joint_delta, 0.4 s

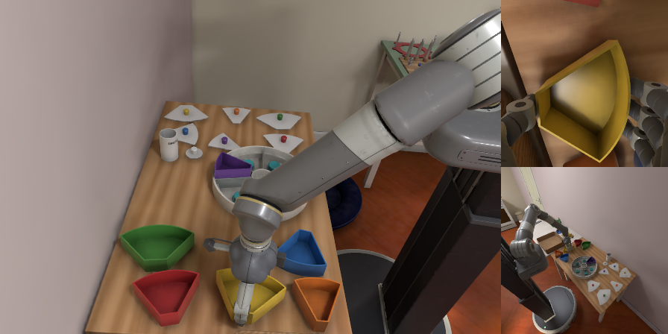R joints -65 70 -35 93 50 44 81, 492 354 47, 0 0 -100, -9 -100 0, 104, tips 0 -66 175, 30 58 178, 0 61 178, -30 58 178. Torso joints 917. Camera 493 829 812, 4 -76 -65, -99 -13 9

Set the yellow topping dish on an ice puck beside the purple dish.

R521416498564446498348485t500511500i500493500m500496500r500492500
